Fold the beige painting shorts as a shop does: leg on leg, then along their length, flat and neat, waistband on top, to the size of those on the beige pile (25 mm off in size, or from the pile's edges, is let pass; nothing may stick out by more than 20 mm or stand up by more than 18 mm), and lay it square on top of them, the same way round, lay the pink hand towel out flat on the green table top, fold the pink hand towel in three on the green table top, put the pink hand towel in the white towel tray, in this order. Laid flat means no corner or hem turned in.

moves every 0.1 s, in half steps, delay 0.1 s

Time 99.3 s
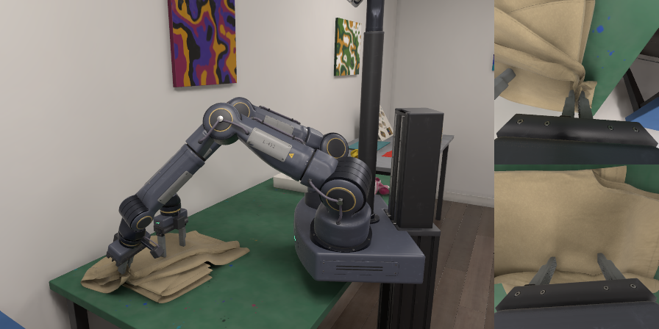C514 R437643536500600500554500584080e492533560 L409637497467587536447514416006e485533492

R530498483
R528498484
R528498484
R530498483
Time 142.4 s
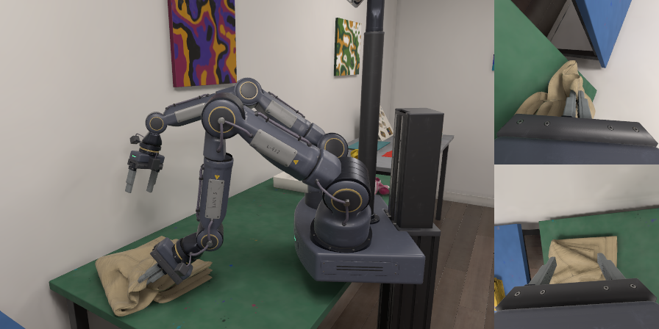C514 R409596549471595488552526581080e499520576 L426635479419559502441419501003e486525470

L512456512498492496500
L511454515498492496500
L511452515500492496500
L513454514500492496500
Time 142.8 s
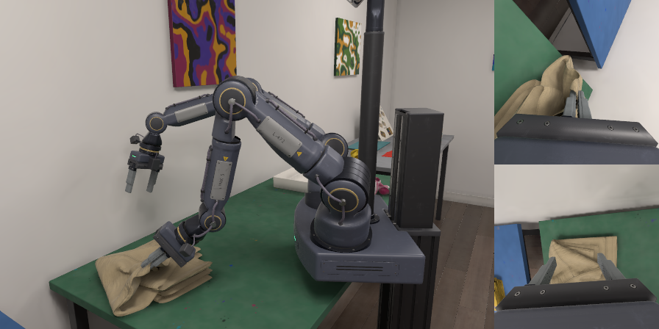C514 R409596549471595488552526581080e499520576 L428625482421561497439421498003e493515474

L513458516500492496500
L512460519500492496500
L513462520501492497500
L514466522499490498500
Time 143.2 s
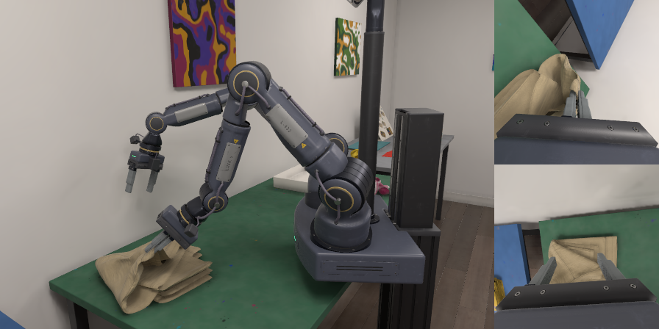C514 R409596549471595488552526581080e499520576 L431617485423564493437423494003e502507480

L515468524499488498500e533480540
L514470529500488500500e532484545
L515472530500488500500e535488552
L515474535500488500500
